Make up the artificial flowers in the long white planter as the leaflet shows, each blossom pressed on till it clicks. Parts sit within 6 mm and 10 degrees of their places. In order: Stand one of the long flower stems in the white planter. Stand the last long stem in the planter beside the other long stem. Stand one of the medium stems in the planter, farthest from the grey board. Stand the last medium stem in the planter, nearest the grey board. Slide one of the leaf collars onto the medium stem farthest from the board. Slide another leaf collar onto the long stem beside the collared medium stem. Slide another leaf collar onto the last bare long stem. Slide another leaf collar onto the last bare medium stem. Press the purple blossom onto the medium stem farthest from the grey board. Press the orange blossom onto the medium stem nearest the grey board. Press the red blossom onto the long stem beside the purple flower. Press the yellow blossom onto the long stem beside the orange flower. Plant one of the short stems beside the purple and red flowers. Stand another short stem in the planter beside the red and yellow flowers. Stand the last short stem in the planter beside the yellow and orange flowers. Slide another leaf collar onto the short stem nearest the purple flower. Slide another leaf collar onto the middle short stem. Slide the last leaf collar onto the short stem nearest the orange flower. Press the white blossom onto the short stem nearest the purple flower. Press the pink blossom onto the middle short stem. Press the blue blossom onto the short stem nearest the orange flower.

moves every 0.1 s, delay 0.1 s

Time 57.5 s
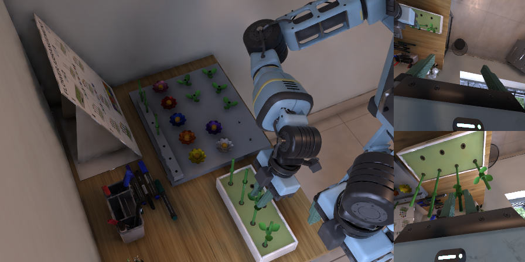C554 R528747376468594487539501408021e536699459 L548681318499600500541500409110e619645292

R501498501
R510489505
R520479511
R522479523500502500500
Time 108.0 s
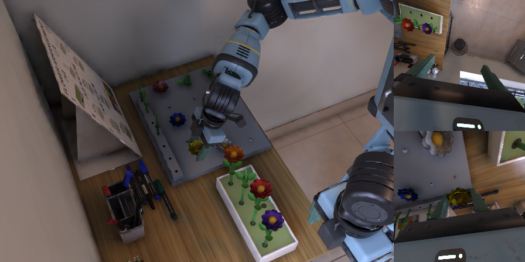C554 R491767428466594490530501405050e542702501 L549680318499600500541500409110e619645292

R507455483501512500500
R509457480501513499500
R512459478500513499500
R515461476500514500500
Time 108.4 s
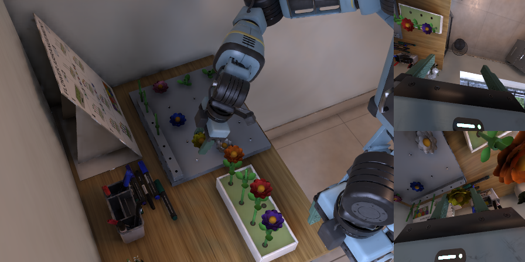C554 R495748419466594497512501401050e537697494 L548681318500600500541500409110e619645292

R519465474500514500500
R523469472500514500500
R527474470500513500500e493493464
R530479469500512500500e494492462
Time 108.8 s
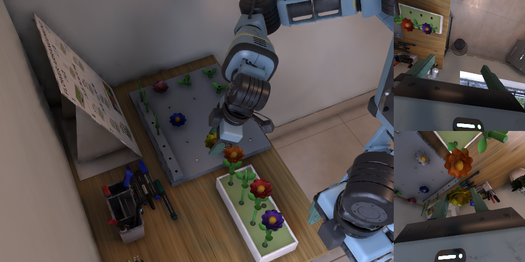C554 R505734407465594503491500400050e534694480 L548681318500600500541500409110e619645292

R533484469500510500500e495486463
R533487470500509500500e495478464
R527490475500507500500e497477471
R520495483500505499500e498483479
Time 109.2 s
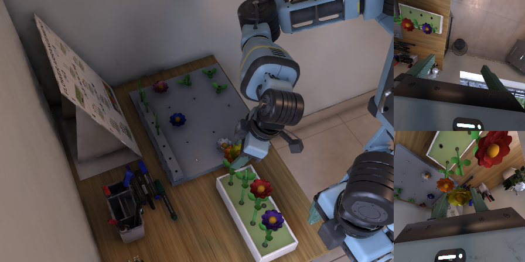C554 R518728394465593508477500403050e532687465 L549681318500600500541500409110e619645292

R510498492500503499500e499491489
R503500498
hold
hold
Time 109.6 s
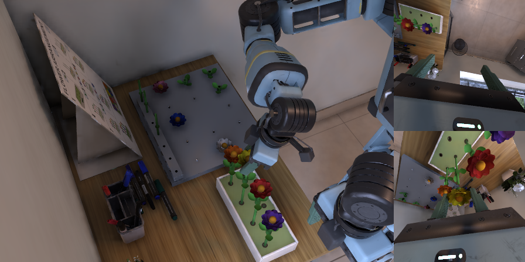C554 R521727392466594509474500403050e531684462 L548680318499600500541500409110e619645292

R500507500e499497502
R499513499e499494502
R499515500499500500500e500499502
R499514500e501504502
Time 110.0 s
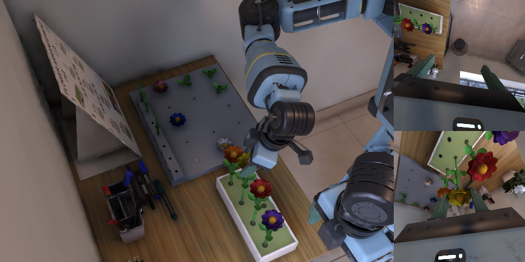C554 R520731391466594509474500403050e531683463 L548680318499600500541500409110e619645292

R500510500
R500503500
hold
hold
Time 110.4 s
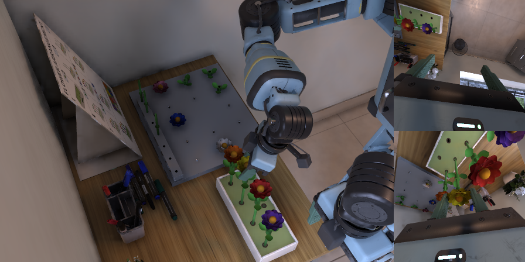C554 R520734391466594508475499403050e532684463 L548681318499600500541500409110e619645292

hold
hold
R500500501
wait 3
R500505500
R501510500
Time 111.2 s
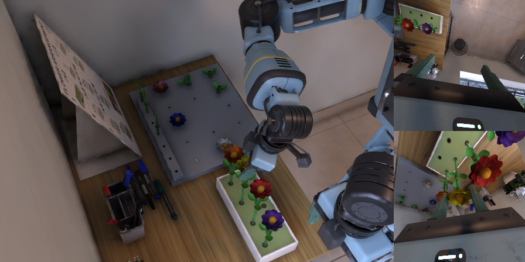C554 R520734392466594508475499403050e532685463 L548680318499600500541500409110e619645292

R501512499
R501514500
R500515501
R499513501
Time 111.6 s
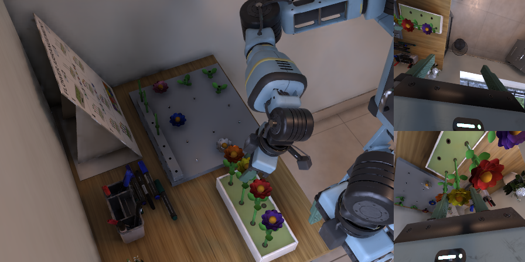C554 R521736391465593508474499403050e532685463 L549680318499600500541500409110e619645292

R499507501
R499501502
R499500501
hold
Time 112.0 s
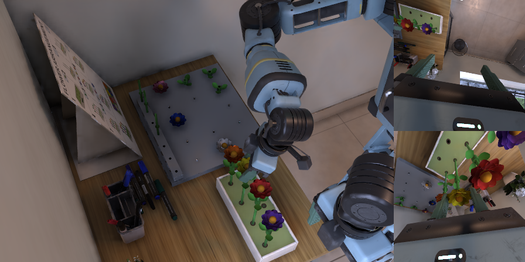C554 R520736391466594508475499403050e532686463 L548681318500600500541500409110e619645292

hold
hold
hold
R500500500501500500511
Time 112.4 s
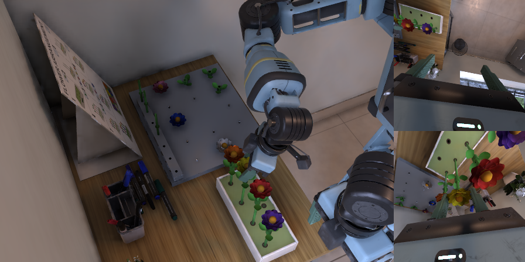C554 R521736391466594508475499403050e532686463 L549680318499600500541500409110e619645292

hold
hold
hold
R500499500
R503489500
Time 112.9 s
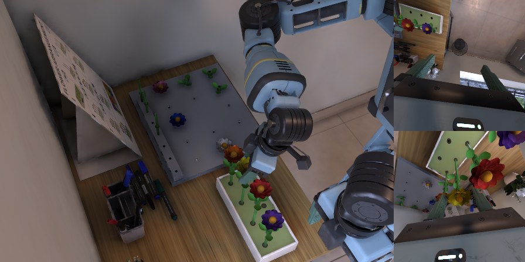C554 R521736391466594509475500403061e532685463 L549680318499600500541500409110e619645292

R506477500500499500500
R501473510500497500500
R492476525500495500500e495485528
R482483538500493500500e496486543
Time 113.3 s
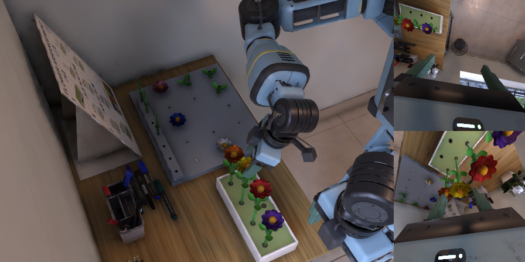C554 R521726394466594508478500403061e530680469 L549680318499600500541501409110e619645292

R476492544500492500500e500492551
R473505544500491501500e504499553
R471517541500490501500e508504550
R471528537500489501500e510508544
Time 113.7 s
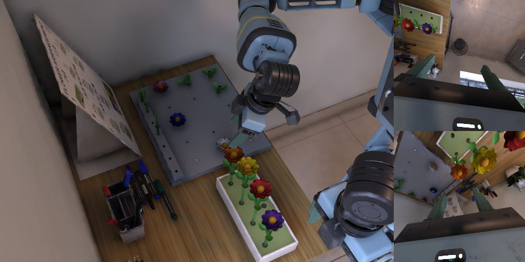C554 R511725413464593503491499400061e532679491 L548680318499600500541500409110e619645292

R471533533500488501500
R472536532500487501500
R472533533500487501500
R472529537500488501500
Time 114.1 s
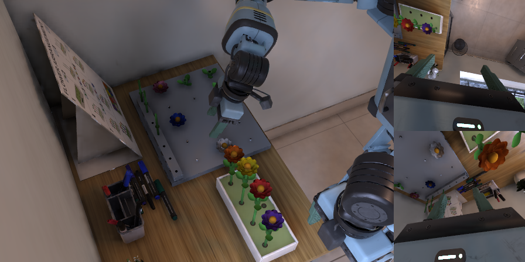C554 R498739428463593496509500400061e538683506 L548680318499600500541500409110e619645292

R470524539499488501500
R468521539499489501500
R466521537500490501500e510499517
R464525531500490501500e504501506
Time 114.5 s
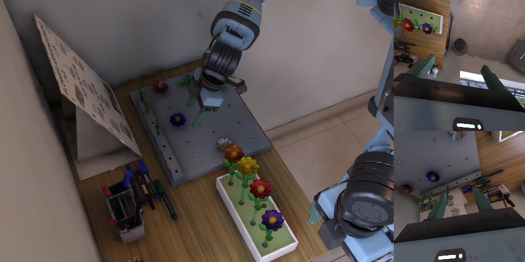C554 R485750446463592490527500404061e544684517 L549680318499600500541500409110e619645292

R462528523500491502500
R466526512500493501500
R473519502500495501500
R485510498
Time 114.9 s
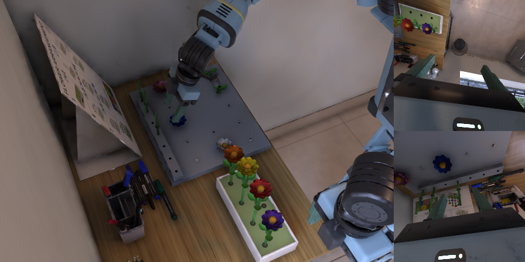C554 R470761454464592485538500408061e542688513 L548681318499600500541500409110e619645292

R495503498
hold
hold
hold
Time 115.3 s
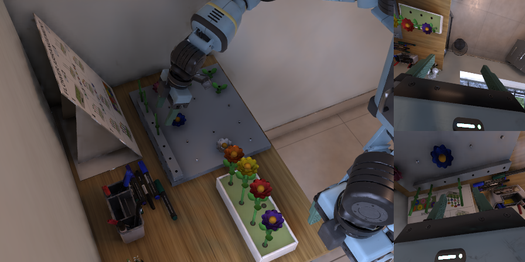C554 R467762454463592485539500408061e541688511 L549680318499600500541500409110e619645292

hold
hold
R500500499
hold
hold
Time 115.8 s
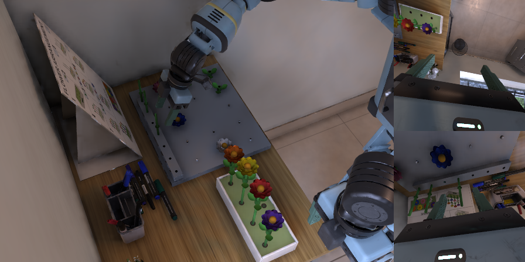C554 R467762454463592485539500408061e541688511 L548681318499600500541500409110e619645292

hold
R493504497500500500465
R487508494
R486509493
R488507495
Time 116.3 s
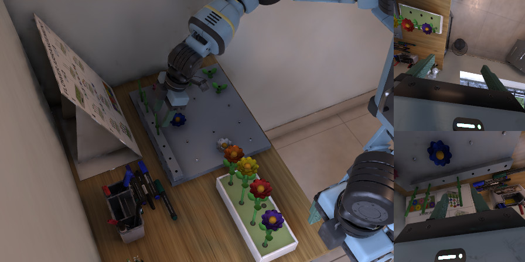C554 R464765452463592485539500408038e539690506 L549681318499600500541500409110e619645292

R493503497
R498501499501500500500
R500500500
hold
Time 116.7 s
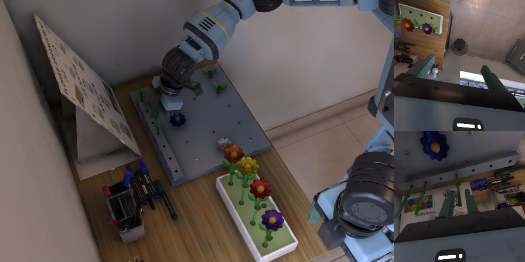C554 R461766451464592485539501408026e539691504 L549680318499600500541500409110e619645292

hold
hold
hold
R500499501
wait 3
